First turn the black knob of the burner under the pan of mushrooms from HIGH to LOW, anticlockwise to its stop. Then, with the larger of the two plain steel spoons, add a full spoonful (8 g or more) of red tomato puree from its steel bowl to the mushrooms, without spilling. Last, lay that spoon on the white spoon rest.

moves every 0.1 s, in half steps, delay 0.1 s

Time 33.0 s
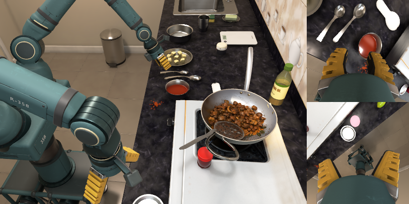C543 R469627321500600500441500420087e392552344 L502676503544589490536472411046e424569509

L519514530514528517500
L520516526514530517500
L520516526514530517500
L518518526514528519500
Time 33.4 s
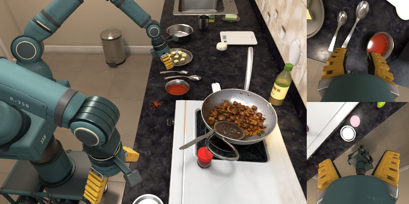C543 R469627321500600500441500420087e392552344 L506680509530595491518485403047e428576511

L520518522512528519500
L520520520512528517500
L518520518511526515500
L515518515509524513500
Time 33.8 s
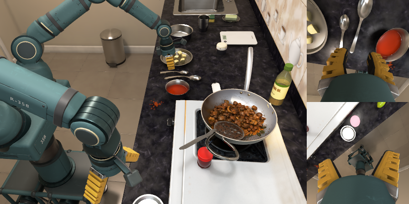C543 R469627321500600500441500420087e392552344 L510684514515599495498495400047e434586511

L511514511507518511500
L507510507507512507500
L504504502504506504500
hold
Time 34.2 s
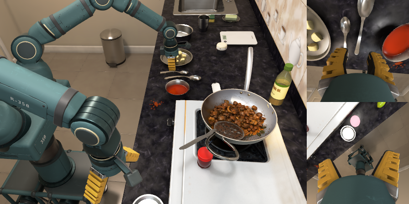C543 R469627321500600500441500420087e392552344 L513686516507600499485500401047e438593509

hold
L500500502
hold
hold
hold
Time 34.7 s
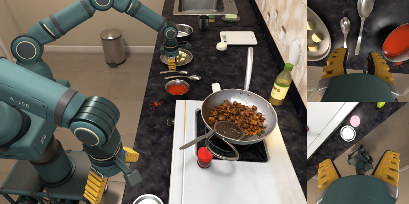C543 R469627321500600500441500420087e392552344 L513686517507600499485500401047e438593509

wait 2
L508500499497500490478
L514504497496500478500
L518510496496500472500
L520516494495500470500
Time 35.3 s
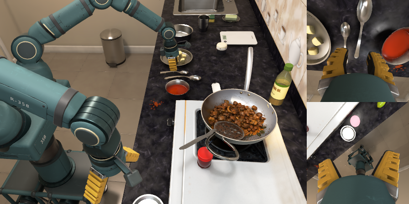C543 R469627321500600500441500420087e392552344 L515687516517598497485500401037e437592510

L522524496495500470500
L520534496497500472500
L518544496498500480500
L516550497497500486500
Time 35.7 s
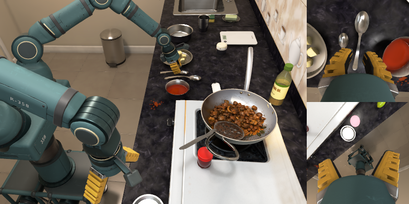C543 R469627321500600500441500420087e392552344 L519693515537593495485500401026e436593514

L512548497497500490500
L506540499
L502528500
L500522500
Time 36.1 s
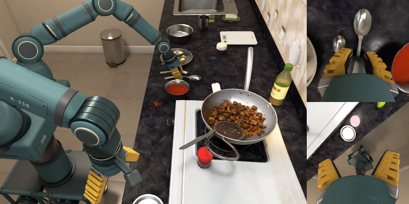C543 R469627321500600500441500420087e392552344 L521703515542591493485500401026e438601515

L500514500
hold
hold
L500498500500500500473
hold
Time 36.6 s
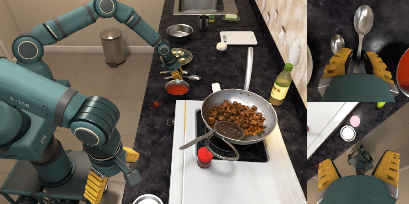C543 R469627321500600500441500420087e392552344 L521705515542591494485500401026e439604515

hold
hold
hold
hold
hold
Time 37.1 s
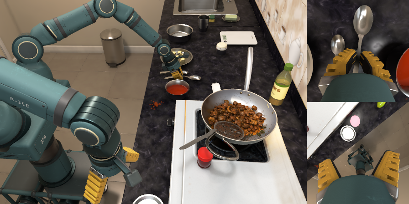C543 R469627321500600500441500420087e392552344 L521705515542591494485500401006e438604515

hold
hold
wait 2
L500492500
L500476500
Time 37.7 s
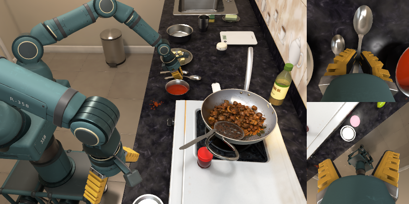C543 R469627321500600500441500420087e392552344 L521705515542590494485500401005e438604515

L502454500
L500442498
L500442498
L500450500
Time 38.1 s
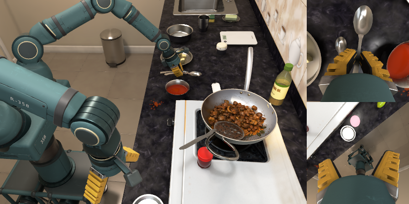C543 R469627321500600500441500420087e392552344 L521696515542591494485500401005e437597515

L500468502
L502484500
L502494500
hold
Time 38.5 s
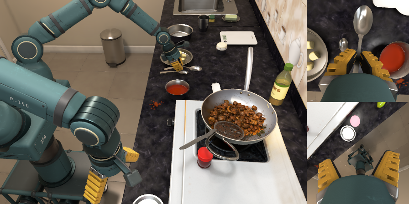C543 R469627321500600500441500420087e392552344 L521689515542591494485500401005e435592515

hold
L474498480500506504500
L448496456503512508500
L433492442503514510500
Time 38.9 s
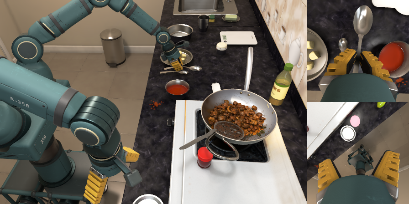C543 R469627321500600500441500420087e392552344 L519688513541591493484500401005e434590514

L428490436503516512500
L430488436503516516500e484454477
L434486438506516522500
L449484448506512524500
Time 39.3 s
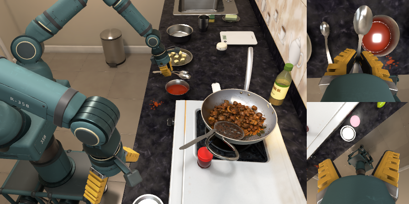C543 R469627321500600500441500420087e392552344 L504686500532594491472500404005e431579509

L464484461508510525500
L486492477508506525500
L501500490508502525500
L508514495508500521500
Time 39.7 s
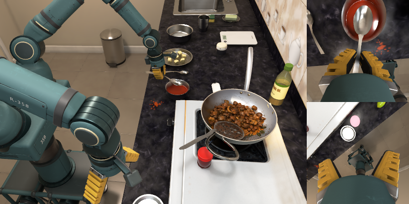C543 R469627321500600500441500420087e392552344 L496683491514599495465500406005e431575503

L510526497508500517500
L508534497505500510500
L506538499
L502534500500500498500
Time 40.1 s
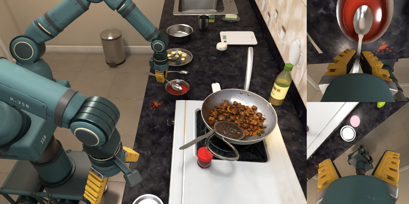C543 R469627321500600500441500420087e392552344 L498688490501600500465500406005e437581499

L500526500498500496500
L500514500
hold
hold
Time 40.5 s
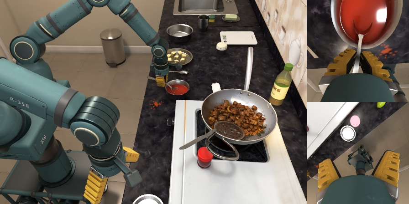C543 R469627321500600500441500420087e392552344 L498694490502600499465500406005e438585499

hold
hold
hold
hold
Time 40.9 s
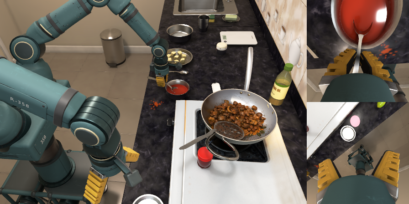C543 R469627321500600500441500420087e392552344 L498694490502600499465500406005e438585499

L500500500500500498500
L496504500495500484500
L494506503489500471500
L492506505487500465500
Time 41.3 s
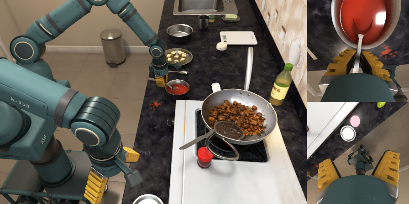C543 R469627321500600500441500420087e392552344 L498695490510599496465500406005e438584500

L494504503487500465500
L496500500487500469500
L498492500490500477500
L496482500495500486500
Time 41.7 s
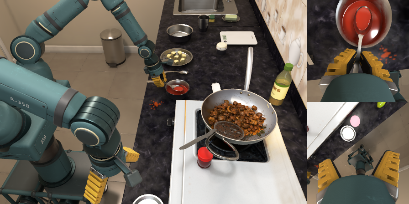C543 R469627321500600500441500420087e392552344 L497695491534593487465500406005e433580506

L498474502
L500476500
L500484500
L500492500
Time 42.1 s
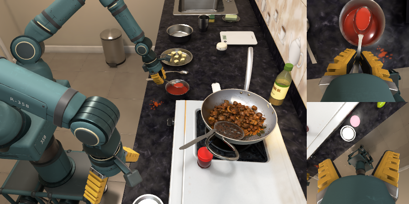C543 R469627321500600500441500420087e392552344 L496690491537592486465500406005e430577508

hold
hold
hold
hold
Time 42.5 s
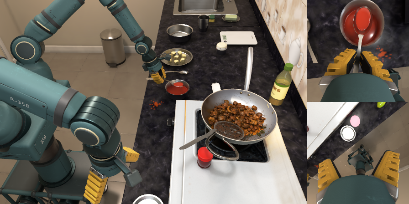C543 R469627321500600500441500420087e392552344 L496690491537592486465500406005e430576508

hold
hold
L504478496500502498500
L509452489500504498500
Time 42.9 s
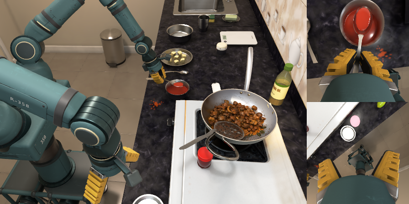C543 R469627321500600500441500420087e392552344 L497689491537592486465500406005e430576508

L516432478500508500500
L524420472500510500500
L529418465498512498500
L536420455498514498500
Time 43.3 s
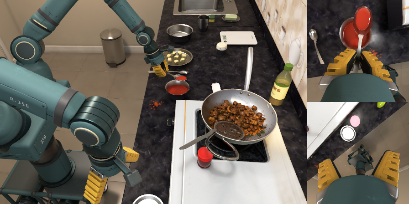C543 R469627321500600500441500420087e392552344 L501674486537591484459500409005e425570508

L541430446500514498500
L545436440500512498500
L548446435500512500500
L550450429500514500500
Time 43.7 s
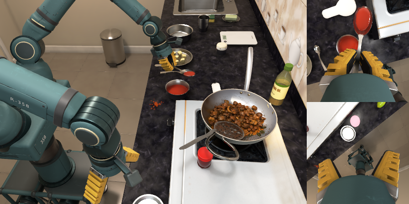C543 R469627321500600500441500420087e392552344 L510659474536591480450500413005e424568505

L552458427498514500500
L556462425498514498500
L557474423500516498500
L557482423500516498500
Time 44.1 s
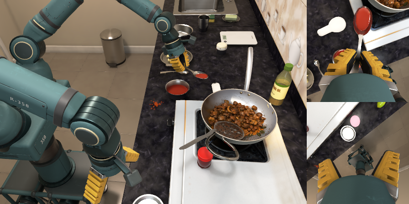C543 R469627321500600500441500420087e392552344 L521650458533591475441500419005e431571498

L559488424500518498500
L560492426500520498500
L560496428500520498500
L560496432500520498500
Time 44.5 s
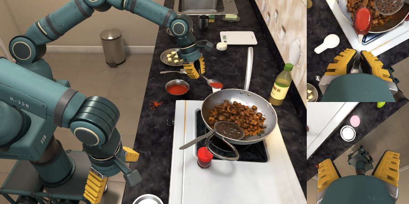C543 R469627321500600500441500420087e392552344 L534648441530591471430500429005e441583486

L549496445500516498500
L536498459502512498500
L520494478514508495500
L505492491525502490500
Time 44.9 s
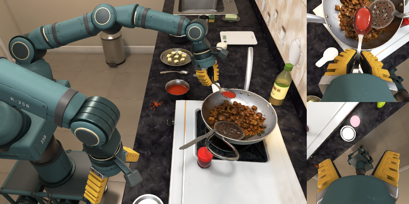C543 R469627321500600500441500420087e392552344 L544647430527591469422502437005e449599470

L500488496533500487500
L498488496535500489500
L500490496535500489500
L499490494535500489500
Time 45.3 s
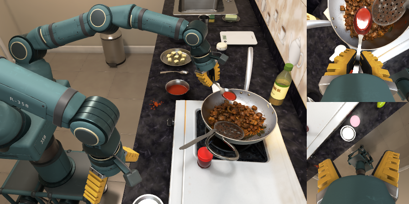C543 R469627321500600500441500420087e392552344 L544645429534594492423523441005e448596463

L497490494535500489500
L497492492535498491500
L497492490535498491500
L497494488535500489500
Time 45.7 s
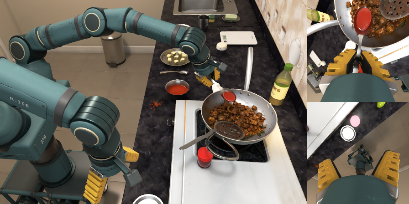C543 R469627321500600500441500420087e392552344 L543643428541589517426544450005e446594454

L497494488535502489500
L497494488535500489500
L497496488535500489500
L497498486535500491500
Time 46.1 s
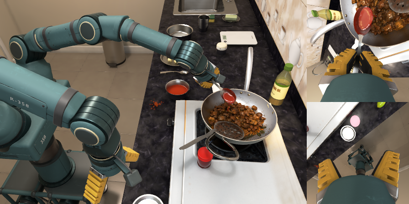C543 R469627321500600500441500420087e392552344 L543642425549578539430561464005e443595444

L497496486535500491500
L497496486535500489500
L495496486535500489500
L495496486535500489500
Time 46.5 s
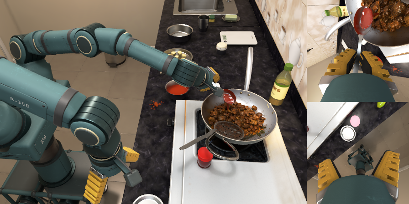C543 R469627321500600500441500420087e392552344 L542641422554561558435574483005e442600434

L497496486535500489500
L497498484535500489500
L497500486535500489500
L497500486533500491500
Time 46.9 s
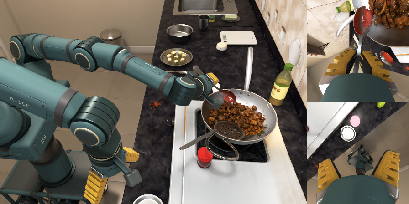C543 R469627321500600500441500420087e392552344 L541641419558539571441581503005e440609426

L497500490522500494500
hold
hold
hold
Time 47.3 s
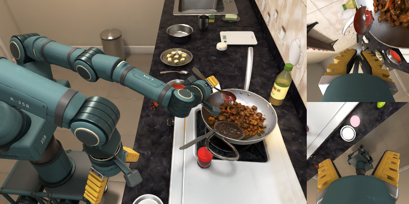C543 R469627321500600500441500420087e392552344 L541641417559528576444582514005e439617423

L500500500
hold
hold
hold
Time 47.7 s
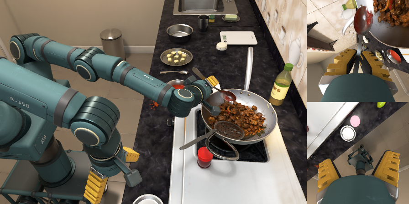C543 R469627321500600500441500420087e392552344 L541641418559528575444582514005e439617423

hold
hold
hold
hold
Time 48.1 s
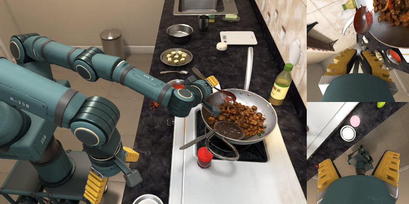C543 R469627321500600500441500420087e392552344 L541641418559528575444582514005e439617423

hold
hold
hold
hold
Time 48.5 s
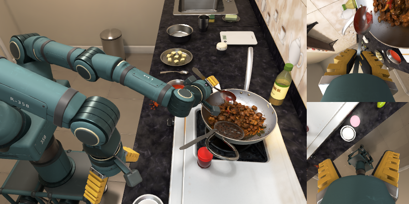C543 R469627321500600500441500420087e392552344 L541641418559528575444582514005e439617423

hold
hold
hold
hold
